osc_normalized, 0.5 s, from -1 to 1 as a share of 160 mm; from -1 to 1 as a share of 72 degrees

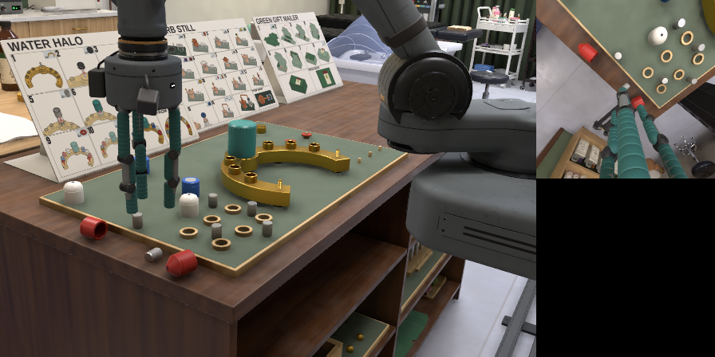R 484 312 107, 0 0 -100, 2 -100 0, 46. Base. Camera -78 850 426, 52 -78 -35, -82 -56 4

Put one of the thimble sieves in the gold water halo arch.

[-0.005, 0.011, -0.222, -0.002, 0.002, 0.007, 0.28, 0.000, 0.000, 0.000]
